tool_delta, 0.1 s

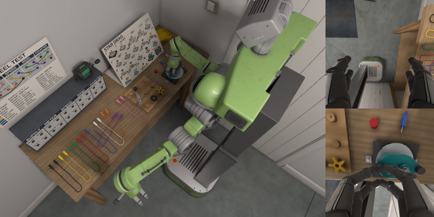R 124 1224 921, 0 100 0, 54 0 84, 12, tips 18 -14 146, 18 14 146, -18 5 143, -18 -5 143. L -94 1119 165, 0 100 1, -79 -1 62, 126, tips 18 74 147, 18 -74 147, -18 -74 147, -18 74 147. Base. Camera 1309, 4 88 47, 100 -4 0

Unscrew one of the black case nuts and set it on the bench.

R501505500500500468488t500503499i500496499m500498499r500502499 L500500500 B500500500
